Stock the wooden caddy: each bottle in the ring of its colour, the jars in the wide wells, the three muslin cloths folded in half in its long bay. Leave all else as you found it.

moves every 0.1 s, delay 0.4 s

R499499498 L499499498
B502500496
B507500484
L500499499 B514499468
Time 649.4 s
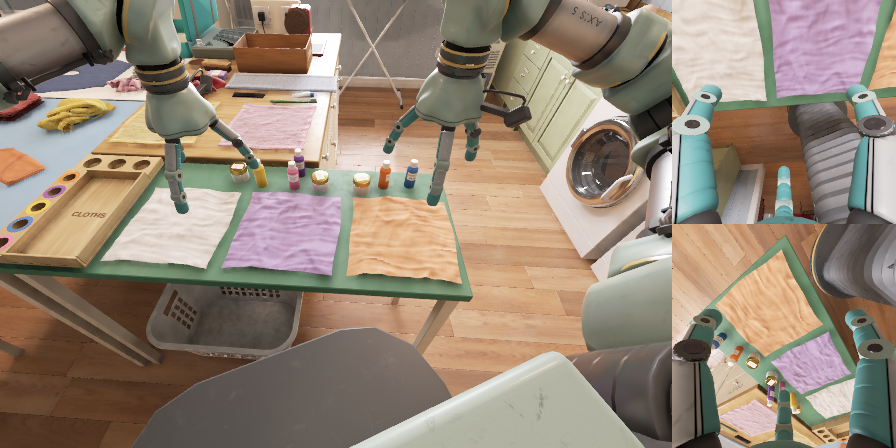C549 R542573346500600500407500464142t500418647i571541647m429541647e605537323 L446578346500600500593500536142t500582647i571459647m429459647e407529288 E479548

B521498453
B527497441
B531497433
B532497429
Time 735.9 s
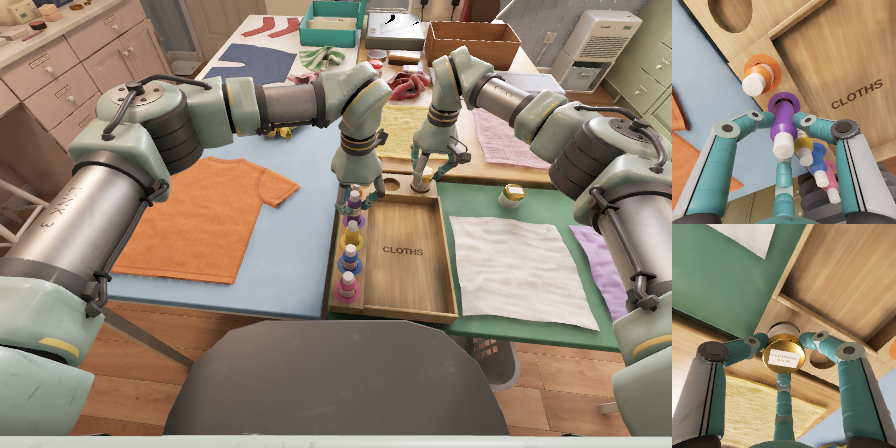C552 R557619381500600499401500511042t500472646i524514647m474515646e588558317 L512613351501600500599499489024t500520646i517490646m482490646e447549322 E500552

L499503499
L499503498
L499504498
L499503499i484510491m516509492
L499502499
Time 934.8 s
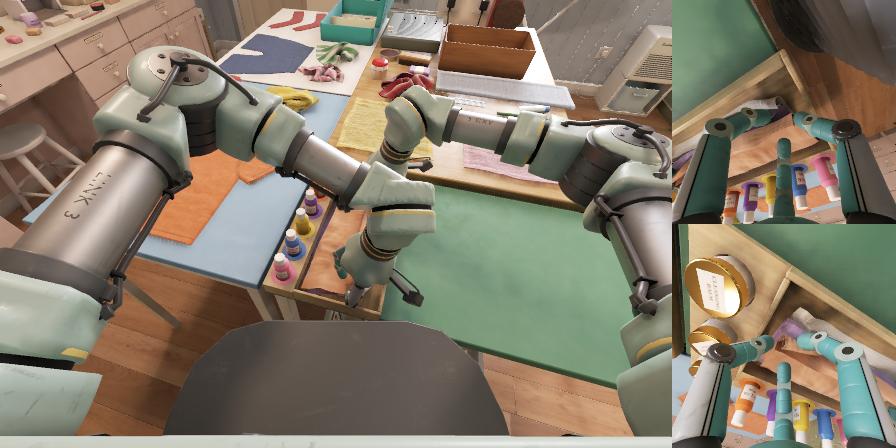C552 R523624363481598509471503404033t500478647i522513646m477513647e591559316 L511624309480598506472500404033t500521647i523487646m477487647e460541322 E500552

R502478498 L502479498500500499500
R502474498499500498500 L502475498499500498500
R503472498498500496500 L502473498499500496500
R502472498497500494500 L502472498498500494500
R502472498496500493500 L502473498498500492500
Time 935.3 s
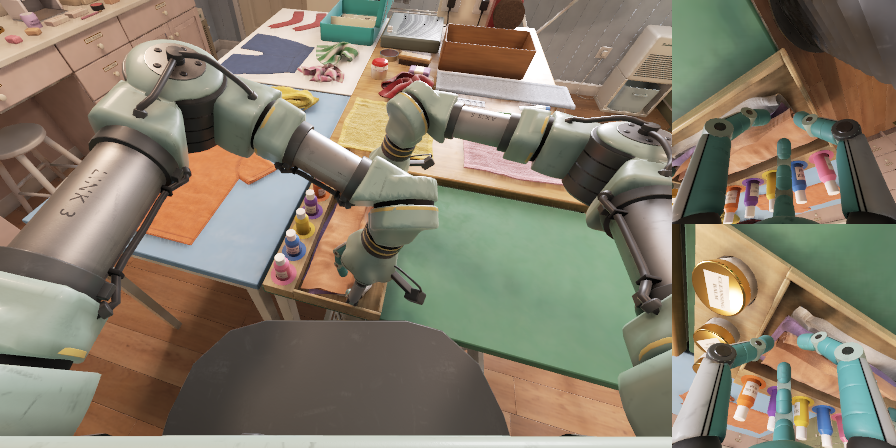C552 R524621363481598509471503404033t500478647i522513646m477513647e591558316 L511621309480598506472500404033t500521647i523487646m477487647e460539321 E500552

R502474498496500493500 L502474498498500492500
R503477498496499493500 L502477498498500493500
R502482498497500494500 L502482498498500494500
R501486498 L501487498
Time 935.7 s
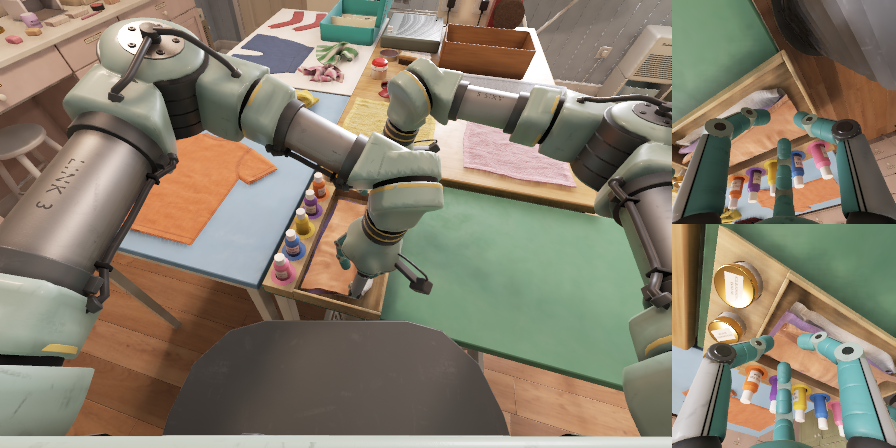C552 R525613363485599507471502404033t500478647i522513646m477513647e591552317 L512613309484599505472500404033t500521647i523487646m477487647e457534321 E500552

R501491499499500497500 L500492498
R500495499 L500495499500500499500
hold
hold
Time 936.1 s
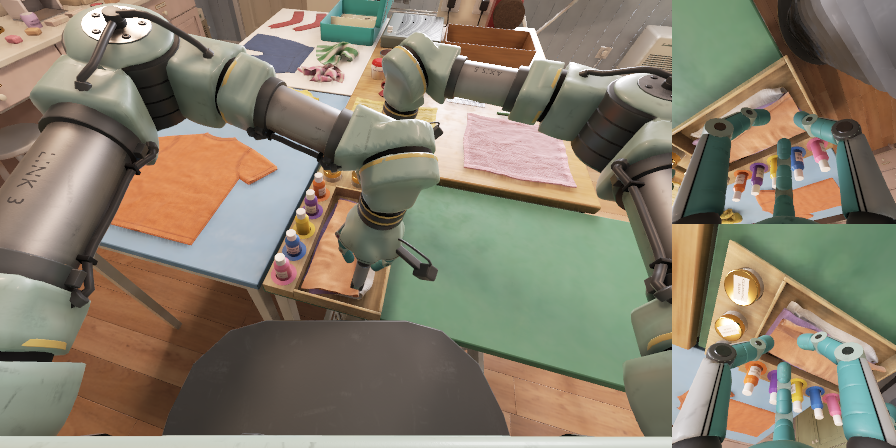C552 R526607363492600503471500404033t500478647i522513646m477513647e587545318 L514606308492600503472500404033t500521647i523487646m477487647e453531321 E500552

hold
R496501499500497500500 L495493499500500499500t500511500i505497500m495497500
R493505499500494499500 L490485500499500498500t500519500i512493500m488493500
R488510499499489498500 L482474502499500496500t500525500i519489500m481489500
R484514499499484497500 L474465503499500495500t500527500i522487500m478487500
